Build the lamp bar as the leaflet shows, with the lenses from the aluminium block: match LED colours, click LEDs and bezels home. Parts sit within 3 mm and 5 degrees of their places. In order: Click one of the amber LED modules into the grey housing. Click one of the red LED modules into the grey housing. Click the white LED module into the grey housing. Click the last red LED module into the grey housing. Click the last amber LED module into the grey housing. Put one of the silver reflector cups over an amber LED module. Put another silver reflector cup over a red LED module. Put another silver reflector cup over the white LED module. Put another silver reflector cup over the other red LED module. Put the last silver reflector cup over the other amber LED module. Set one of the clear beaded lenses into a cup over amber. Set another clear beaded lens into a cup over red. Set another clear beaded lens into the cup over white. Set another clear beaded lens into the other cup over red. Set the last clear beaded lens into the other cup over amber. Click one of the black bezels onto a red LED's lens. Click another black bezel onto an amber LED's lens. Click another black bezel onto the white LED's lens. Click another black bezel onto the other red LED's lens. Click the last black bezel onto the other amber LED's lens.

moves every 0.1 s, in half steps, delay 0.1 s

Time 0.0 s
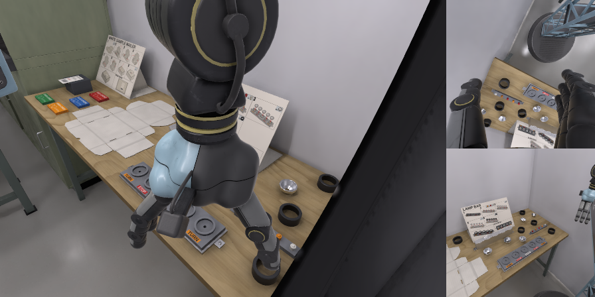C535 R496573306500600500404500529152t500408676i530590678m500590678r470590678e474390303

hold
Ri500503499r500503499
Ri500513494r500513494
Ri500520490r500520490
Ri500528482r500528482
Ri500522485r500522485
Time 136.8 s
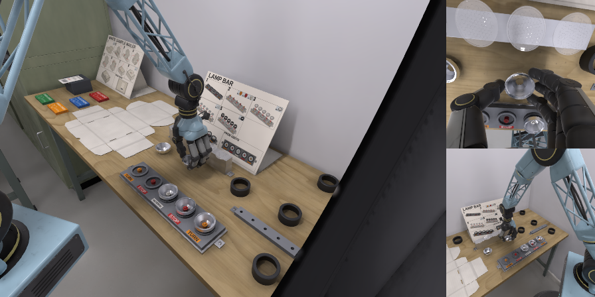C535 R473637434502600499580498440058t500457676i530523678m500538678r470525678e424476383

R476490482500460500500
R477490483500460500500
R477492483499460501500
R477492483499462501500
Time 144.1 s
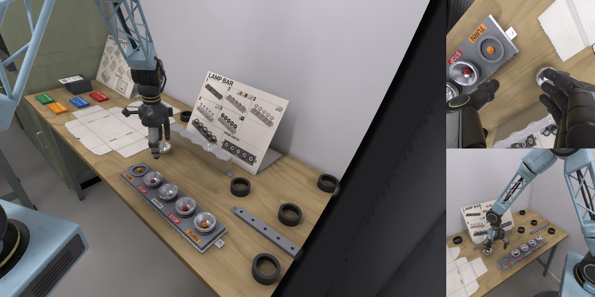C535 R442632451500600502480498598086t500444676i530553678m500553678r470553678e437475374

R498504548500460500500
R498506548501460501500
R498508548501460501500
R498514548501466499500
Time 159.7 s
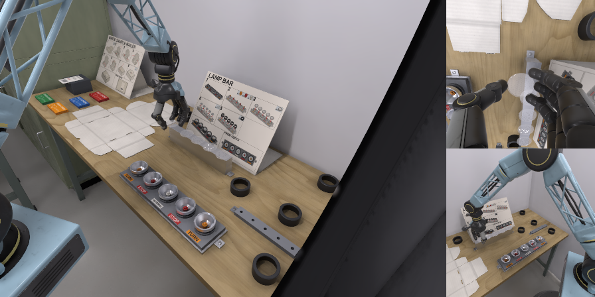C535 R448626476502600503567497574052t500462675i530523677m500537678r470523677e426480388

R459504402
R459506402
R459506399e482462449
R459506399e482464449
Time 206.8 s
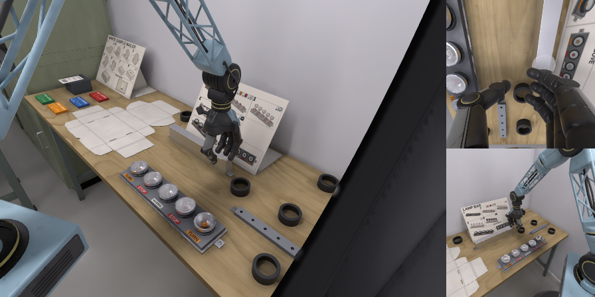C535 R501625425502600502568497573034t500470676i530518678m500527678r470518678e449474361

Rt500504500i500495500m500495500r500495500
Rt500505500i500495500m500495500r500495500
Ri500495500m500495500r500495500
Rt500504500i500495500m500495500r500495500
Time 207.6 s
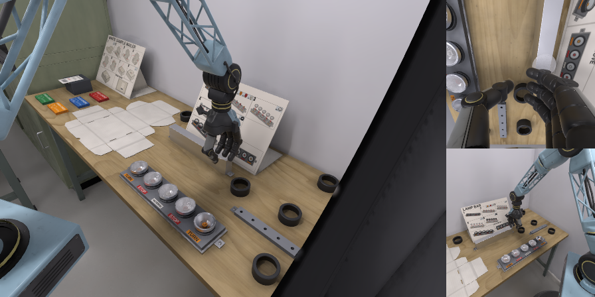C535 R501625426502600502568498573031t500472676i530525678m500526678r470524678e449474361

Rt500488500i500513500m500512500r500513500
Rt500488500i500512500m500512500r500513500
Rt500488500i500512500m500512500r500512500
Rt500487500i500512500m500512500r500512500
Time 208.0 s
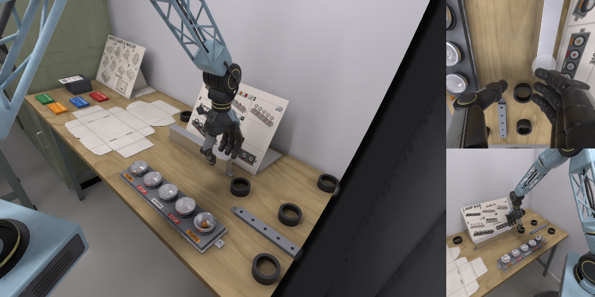C535 R501625426502600502568498573058t500459676i530539678m500540678r470540678e449474361

Ri500509500r500509500
hold
hold
hold
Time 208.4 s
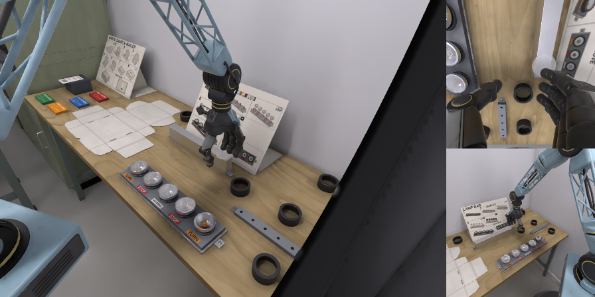C535 R501625426502600502568498573076t500450676i530548678m500548678r470548678e449474361

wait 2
R500498511
R503498525
R508498547
R512500559
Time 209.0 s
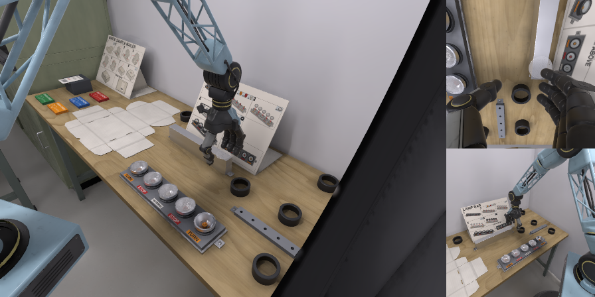C535 R502625430502600502568498573076t500449676i530548678m500548678r470548678e449476364

R512506565
R511512558
R506518537
R504518515
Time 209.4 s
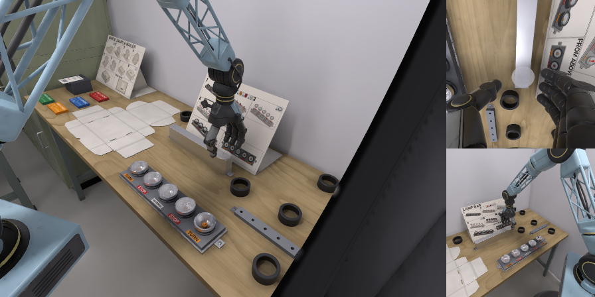C535 R504627442501600501568498573076t500449676i530548678m500548678r470548678e452481371

R501514501
hold
hold
hold
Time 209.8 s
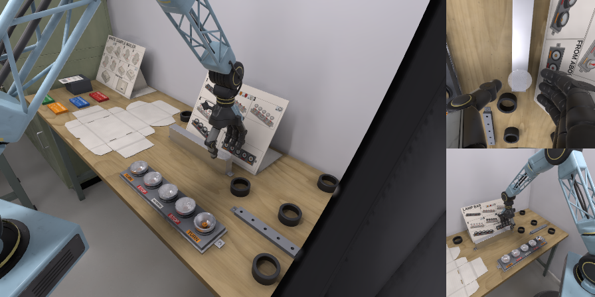C535 R504629442502600502568498573076t500449676i530548678m500548678r470548678e453482372

hold
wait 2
R500510500t500504500i500496500m500496500r500496500
R500522500t500505500i500495500m500495500r500495500
R500528500t500505500m500495500
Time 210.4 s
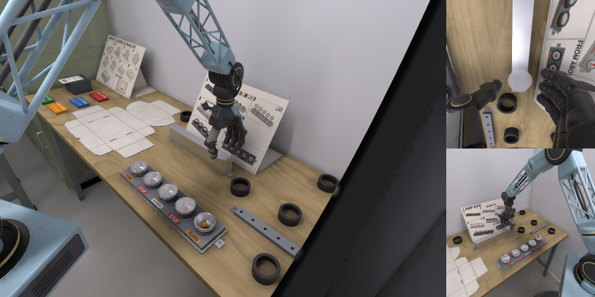C535 R504631442502600502568498573071t500451676i530546678m500546678r470546678e453483372

R500524500t500505500i500495500m500495500r500495500
R499514499t500505500i500495500m500495500r500495500
Rt500505500i500495500m500495500r500495500
Rt500505500i500495500m500495500r500495500
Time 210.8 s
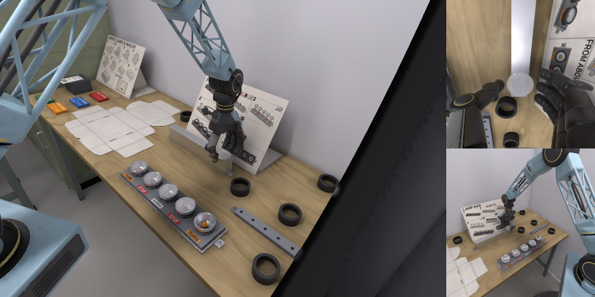C535 R504634442502600502568498573061t500457676i530540678m500541678r470541678e454484374

Rt500505500i500494500m500495500r500495500
Rt500505500i500494500m500495500r500495500
Rt500505500i500494500m500495500r500494500
Rt500499500i500494500m500499500r500494500
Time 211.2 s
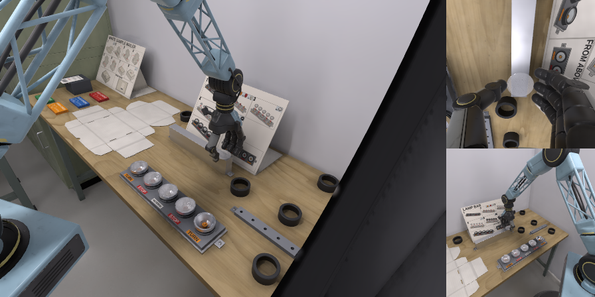C535 R504634442502600502568498573053t500461676i530534678m500537679r470535678e454484374

Rt500499500i500494500r500494500
Ri500494500r500494500
Ri500494500r500494500
Ri500494500r500494500
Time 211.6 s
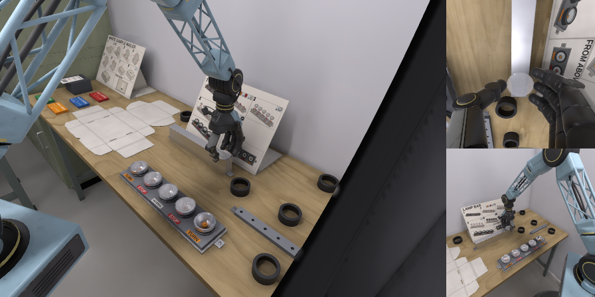C535 R504634442502600502568498573055t500459676i530527678m500537679r470528678e454484374

Ri500494500r500494500
Ri500494500r500494500
Ri500499500r500498500
Rt500504499i500498499m500497499r500499499
Rt500507499i500497499m500495499r500498499
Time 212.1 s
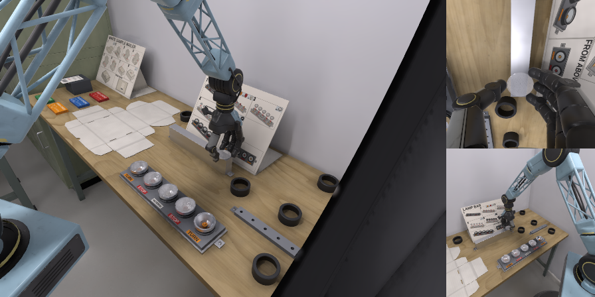C535 R504634442502600502568497573053t500461676i530524679m500537678r470524678e454484374

Rt500509498i500495498m500495499r500496498
Rm500495499
Ri500494498m500493499r500495499
R499490499
R499474499
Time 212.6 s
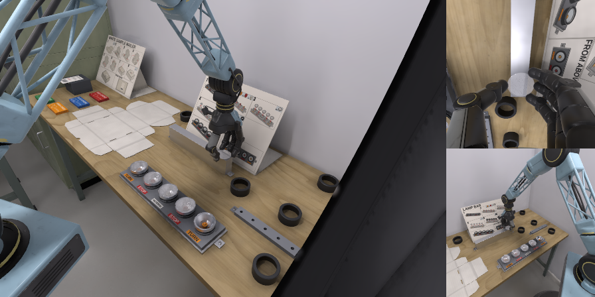C535 R504633442502600502568497573052t500462675i530522678m500537678r470522678e454484374

R496460485
R492456456
R488464427
R484480404
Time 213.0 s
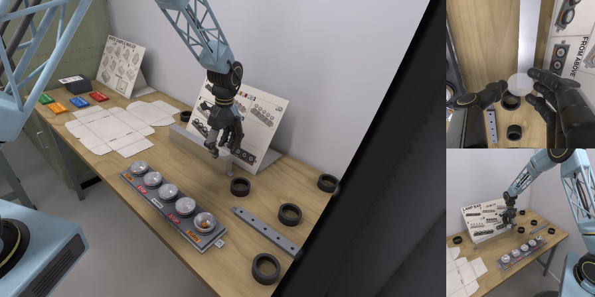C535 R503626434502600502568497573052t500462675i530521678m500537678r470521678e450477366

R481496393
R481506387
R481506384
R481506384
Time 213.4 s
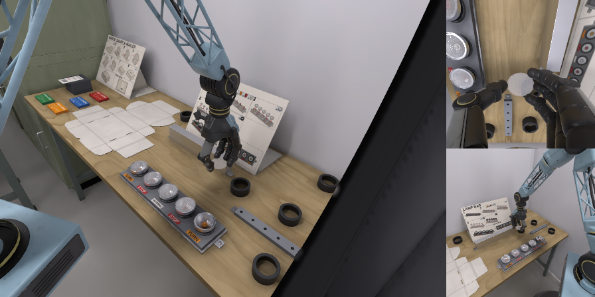C535 R499626412502600502568497573052t500462675i530521678m500537678r470521678e446470354

R481506384
R480506386e486476439
R481508387
R483510389i500497499r500498499
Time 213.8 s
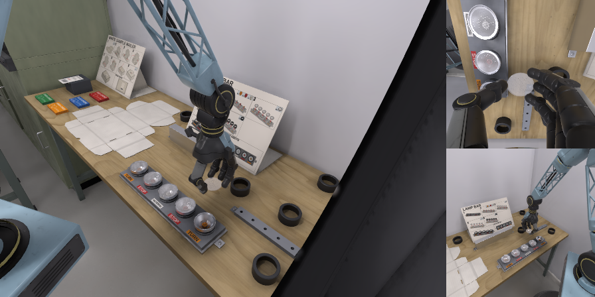C535 R495627388502600502568497573052t500462675i530521678m500536678r470521678e443465342

R483518400
R485528415
R489534439
R494536469
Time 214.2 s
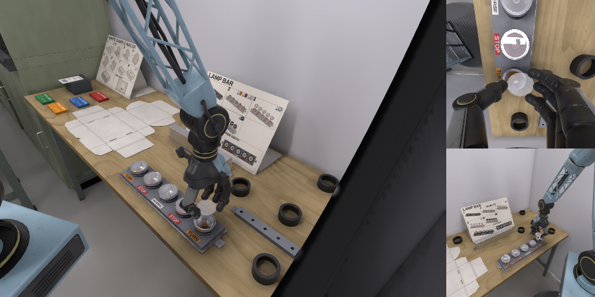C535 R492633371502600502568497573052t500462675i530521678m500537678r470521678e443463336

R497526489
R500514500500498500500
hold
R500500500500500500500
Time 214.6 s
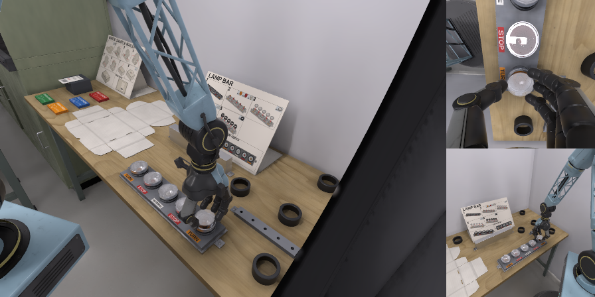C535 R491636369502600502567497574052t500462675i530521678m500537678r470521678e446465337

hold
hold
hold
hold
R500504500
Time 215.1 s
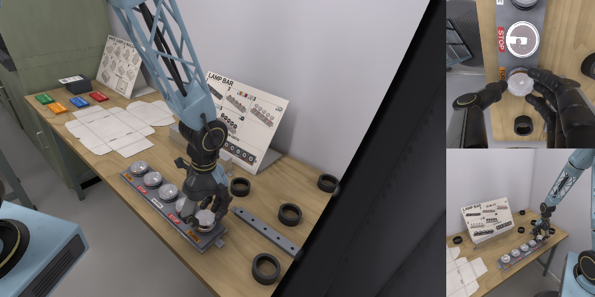C535 R491636369502600502568497574052t500462675i530521678m500537678r470521678e446465337

R501510499
R500514497
R500512500
R497508500
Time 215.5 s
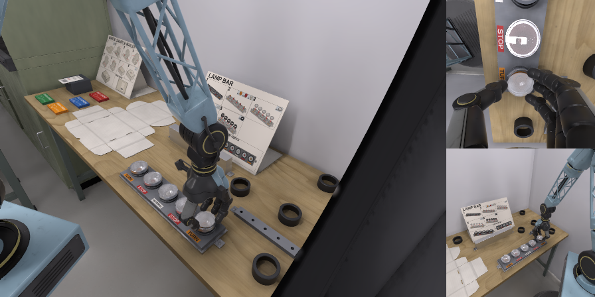C535 R491638369502600502568497574052t500462675i530521677m500536678r470521678e448466338

hold
hold
R500496500
R500488500i500498501
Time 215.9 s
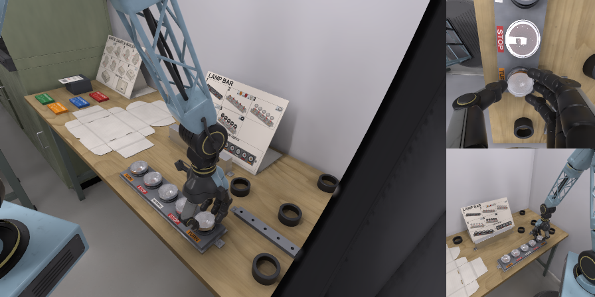C535 R491638369502600502568497574052t500462675i530521678m500536678r470521678e448466338

R500486500
hold
hold
hold
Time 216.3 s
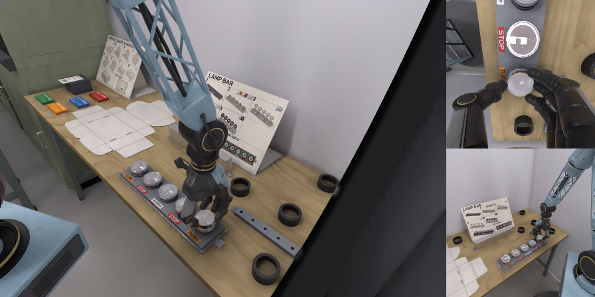C535 R491636369502600502568497574052t500462675i530521679m500536678r470521678e446465337

R500502500
R500506500
R500510500
R500508500
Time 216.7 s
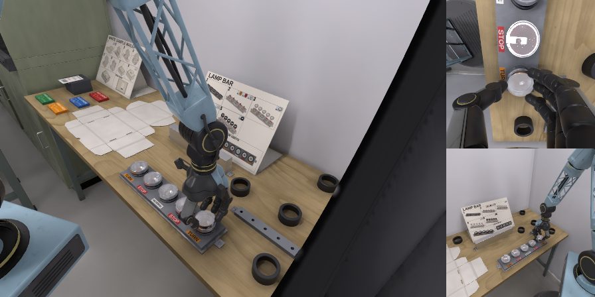C535 R491637369502600502568497574052t500462675i530521679m500536678r470521678e447466338

R500506500
R500504500
R500504500
R500504500
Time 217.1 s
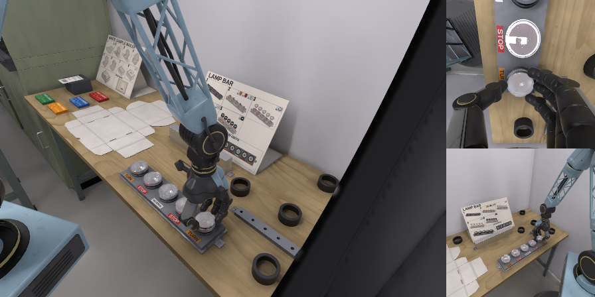C535 R491639369502600502568497574052t500462675i530521679m500536678r470521678e448466338

hold
hold
hold
R500502500t500504499i500499499m500496499r500499500
Rt500499500i500499500m500499500r500499500
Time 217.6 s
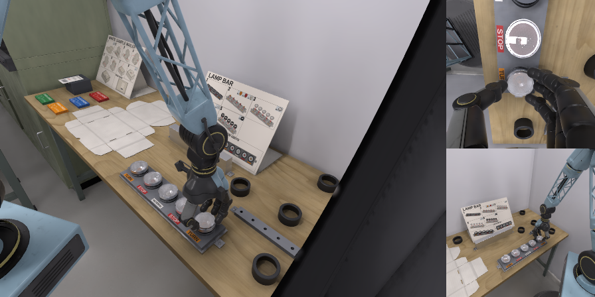C535 R491639369502600502568497574052t500462675i530521678m500536678r470521678e448466338

R500502500i500501500m500501500r500501500
Rr500501500
Rt500499500i500502500m500502500r500502500
Ri500502500r500502500
Rt500495500i500507500m500505500r500506500
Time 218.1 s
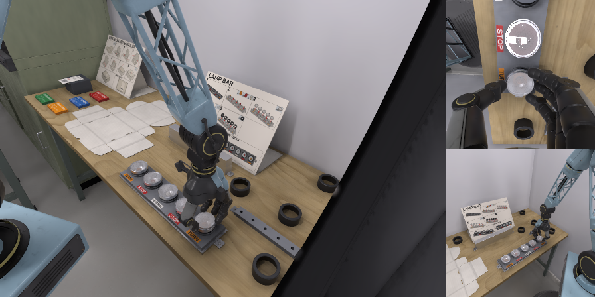C535 R491639369502600502568497574056t500460675i530523678m500538678r470523678e449466339

Rt500490500i500514500m500508500r500513500
Rt500486500i500520499m500510499r500519500
Rt500487500i500521499m500511499r500520500
Rt500492500i500515500m500507500r500515500
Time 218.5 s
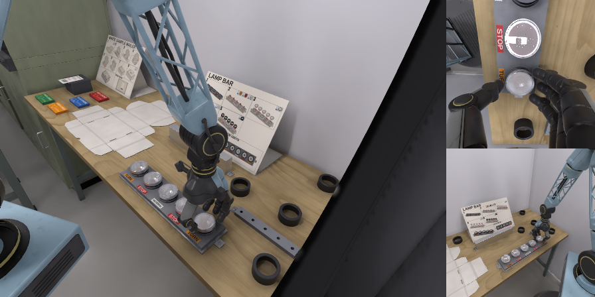C535 R491639369502600502568497574073t500450676i530538678m500546678r470537678e449466339

Rt500497500i500508500m500503500
Rt500501500
R500492500t500497500i500505500m500503500r500506500
R500476500t500493500i500508500m500507500r500509500
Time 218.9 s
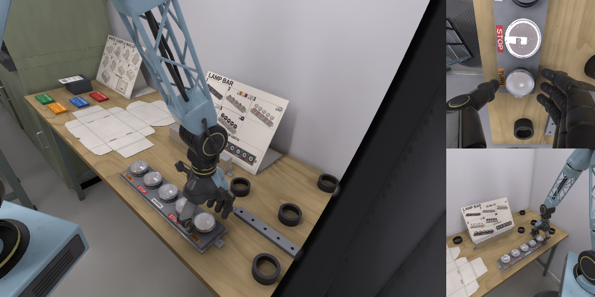C535 R491639369502600502568497574082t500445676i530549678m500551678r470548678e448466338

R504460507t500494500m500506500
R513450521t500497500m500503500
R528456543
R541476564t500501500
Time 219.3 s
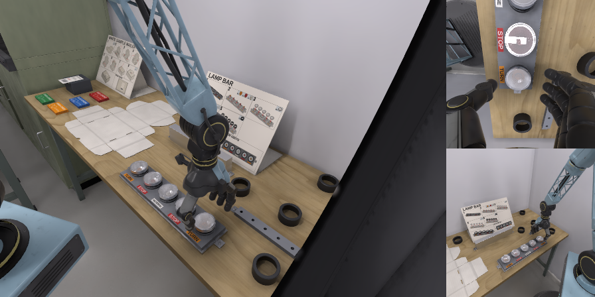C535 R494630373502600502567497574093t500440676i530556678m500557678r470556678e443463336

R552496581
R556506588
R558508593
R558510593
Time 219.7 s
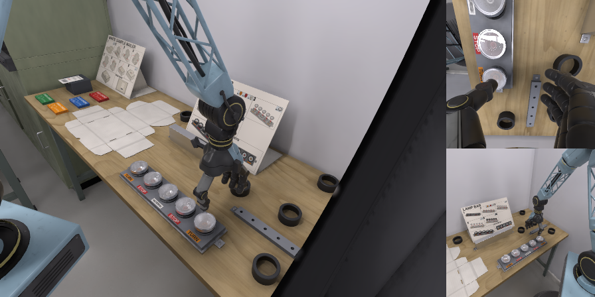C535 R504630388501600502568498574093t500441676i530556678m500557678r470557678e450469345

R557514591
R555516587
R549520578
R542528566e542542538
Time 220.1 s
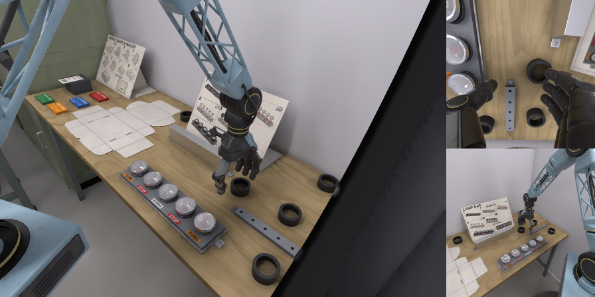C535 R515632406501600501568498574093t500441676i530556678m500557678r470557678e459478356

R529534548
R514534522
R503524506
R500510500
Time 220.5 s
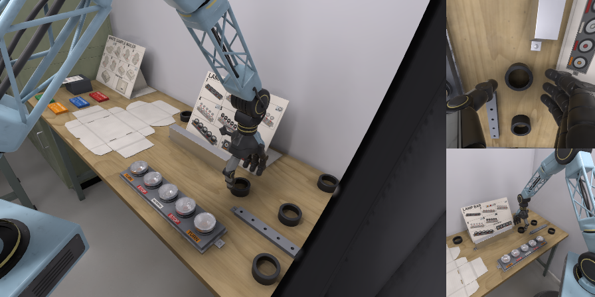C535 R520639415501600501567498574092t500441676i530556678m500557678r470557678e464484361

R500502500
hold
hold
hold
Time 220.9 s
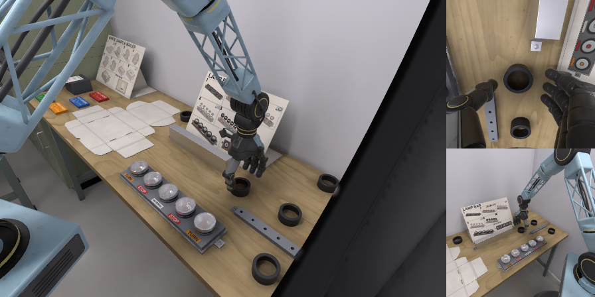C535 R520640415502600502567497574092t500441676i530556678m500557678r470557678e464484361

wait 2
R497508497t500504500i500496500m500496500r500496500
R496516496t500505500i500495500m500495500r500495500
R494526497i500495500m500495500r500495500
R497528500t500505500i500495500m500495500r500495500
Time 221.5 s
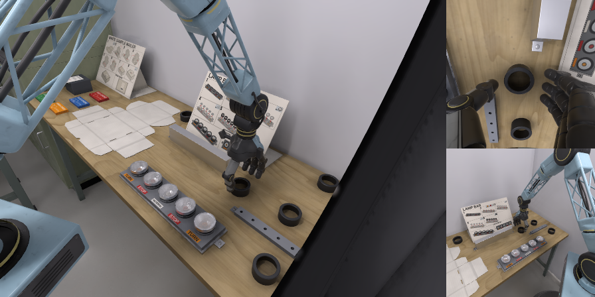C535 R520642414502600502567497574086t500444676i530553678m500553678r470553678e465485362

R500526500t500505500i500495500m500495500r500495500
R500518500t500505500i500495500m500495500r500495500
R499510499t500505500i500495500m500495500r500495500
Rt500505500i500495500m500495500r500495500
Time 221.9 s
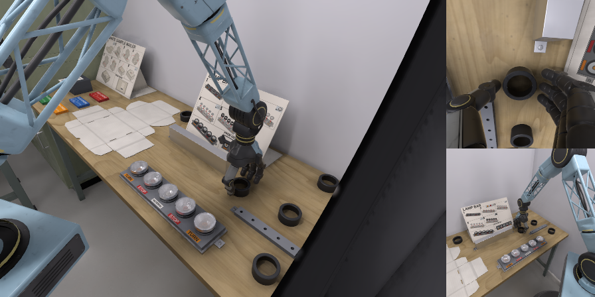C535 R520647414502600502567498574075t500449676i530547678m500547678r470547678e467487363

Rt500505500i500495500m500495500r500495500
Rt500505500i500495500m500495500r500495500
Rt500505500i500495500m500495500r500495500
Rt500499500i500495500m500500499r500495500
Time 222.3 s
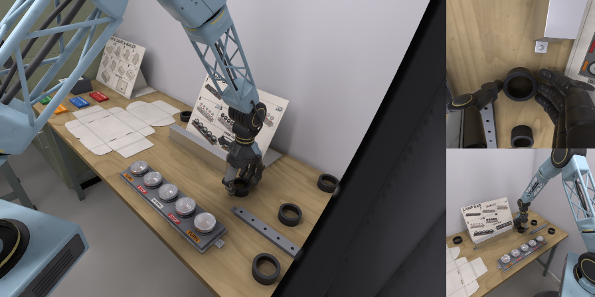C535 R519647414502600502567497574067t500453676i530542678m500544678r470543678e467487363

Rt500499500i500495500m500501500r500495500
Ri500495500r500495500
Ri500495500r500495500
Ri500495500r500495500
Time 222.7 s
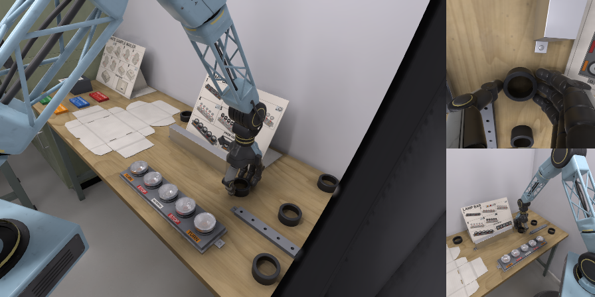C535 R519647414502600502567497574069t500452676i530537678m500545678r470537678e467487363

Ri500495500r500495500
Ri500495500r500495500
Ri500495500r500495500
Ri500495500r500500499
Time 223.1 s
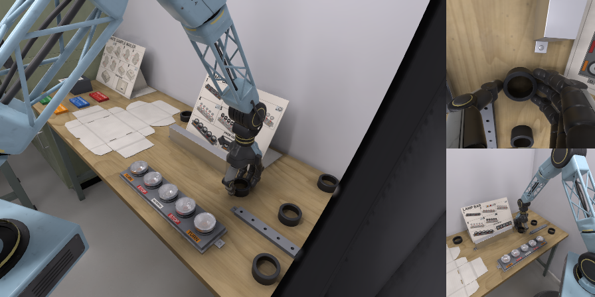C535 R519647414502600502567497574069t500452676i530531678m500545678r470532678e467487363

Ri500495500r500501500
Rt500505499i500498499m500498499r500497499
Rt500515498i500494498m500493499r500492499
Rt500524495i500490496m500488498r500487497
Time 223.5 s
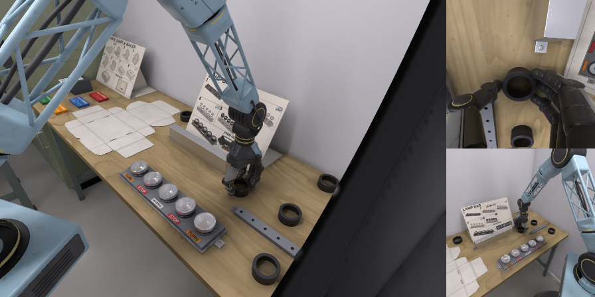C535 R519647414502600502567497574068t500452676i530529678m500544678r470532678e467487363

Rt500524495i500488497m500489499r500487497
Rt500524495i500486497m500488499r500486497
Rt500524495
Ri500486496m500488498
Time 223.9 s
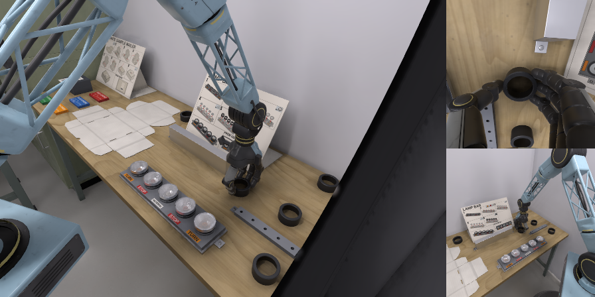C535 R519647414502600502567497574064t500455675i530528678m500542678r470530678e467487363

hold
hold
R500482500
R499462501
R487438502
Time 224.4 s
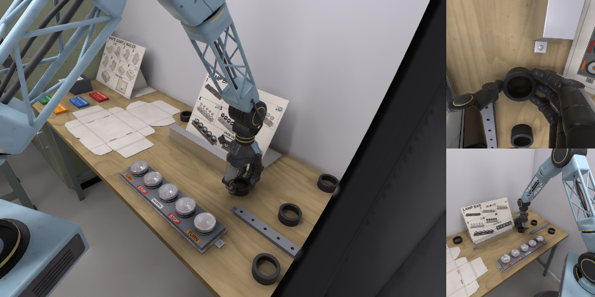C535 R520643414502600502567497574064t500455675i530528678m500542678r470530678e465485362

R469430503
R444436509
R417452514
R397474517
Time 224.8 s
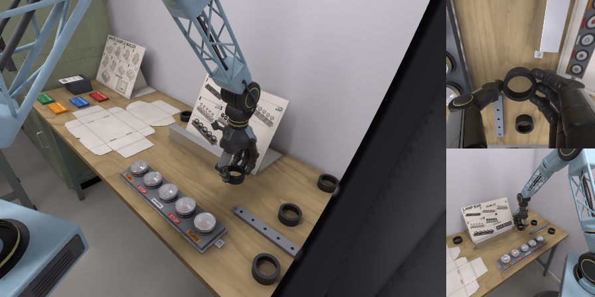C535 R506630416502600502568497574064t500455675i530528678m500542678r470530678e454476359

R389484517
R384492516
R383492517
R383494517
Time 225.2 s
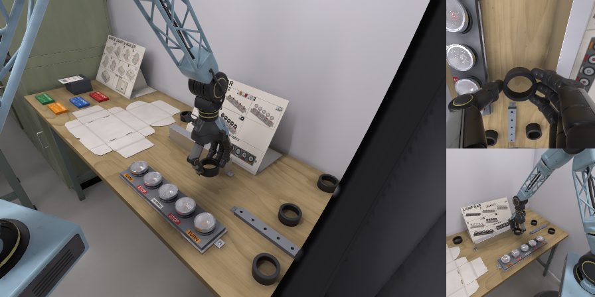C535 R486629419502600502568497574064t500455675i530528678m500542678r470530678e441470360

R384492519
R386492517
R384492516e449482498
R384494516e450486499
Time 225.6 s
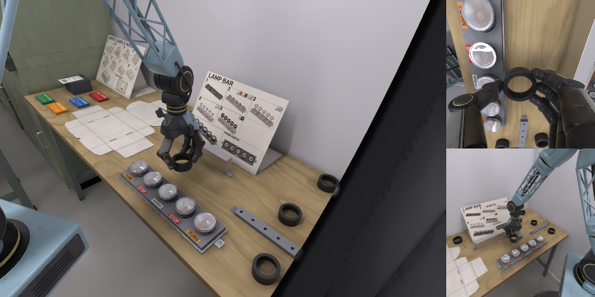C535 R459627423502600502568497574064t500455675i530528678m500542678r470530678e429465360

R383494517e451488502
R387494519
R391498517
R404510513
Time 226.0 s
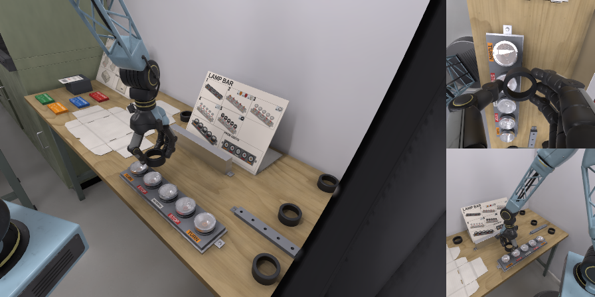C535 R439626427502600502568497574064t500455675i530528678m500542678r470530678e419463361

R420524511
R451530508
R480532503
R497520500
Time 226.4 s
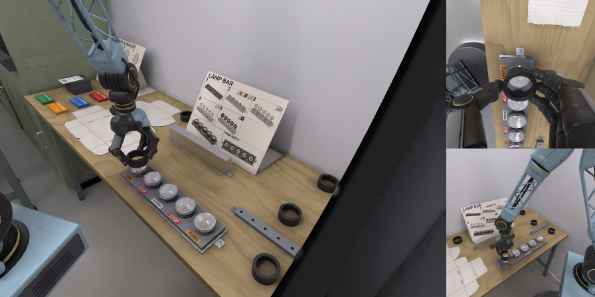C535 R428632429502600502567497574064t500455675i530528678m500542678r470530678e415465367

hold
hold
hold
hold
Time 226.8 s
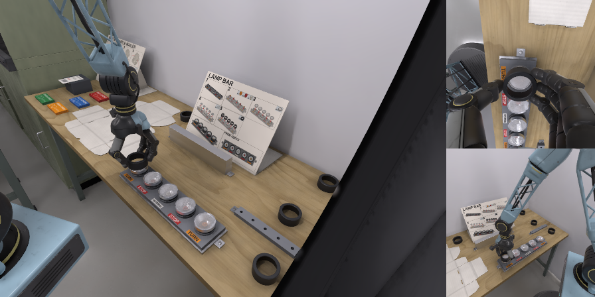C535 R428633429502600502568497574064t500455675i530528678m500542678r470530678e416465368

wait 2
R500504500
R501510499
R501516499
R501520501
